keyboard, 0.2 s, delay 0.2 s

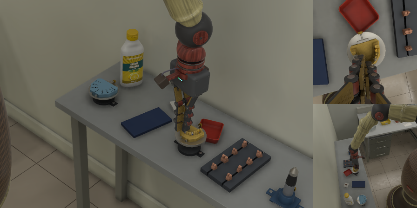R 114 855 991, 1 100 1, 59 0 -81, 0. Camera 947, 3 63 78, 100 -5 0

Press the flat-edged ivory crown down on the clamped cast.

> d3 r9 w1
